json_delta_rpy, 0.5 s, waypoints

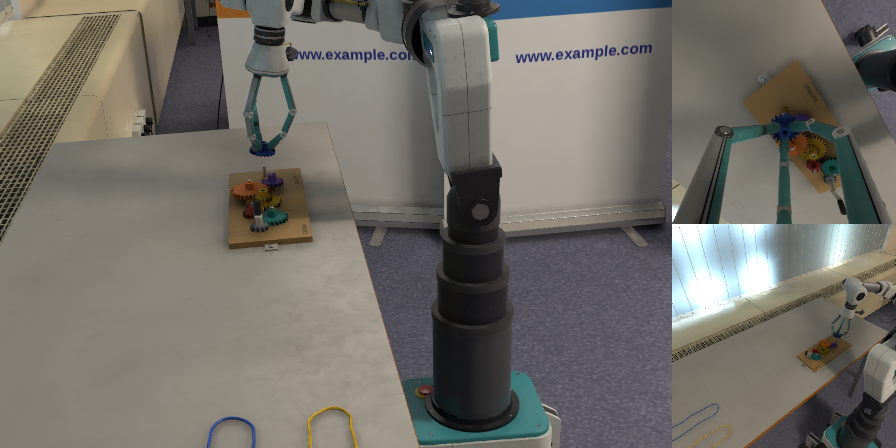R 399 -162 101, 15 3 -99, -45 89 -4, 13, tips 0 -12 199, 12 7 199, -10 7 199. Base. Camera 308 1570 720, -3 -91 -42, -100 5 -5

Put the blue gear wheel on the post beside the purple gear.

{"arm": {"position": {"x": 4.1, "y": -11.0, "z": -25.6}, "rotation": {"roll": -0.9, "pitch": 8.6, "yaw": -3.4}, "grip": 0.00, "thumb": {"thumb_x": 0.0, "thumb_y": 5.5, "thumb_z": -1.7}, "index": {"index_x": -9.8, "index_y": -5.3, "index_z": -3.6}, "middle": {"middle_x": 8.4, "middle_y": -3.6, "middle_z": -2.8}}, "base": {"forward": 0.1, "left": -0.1, "turn_left": 0.0}}
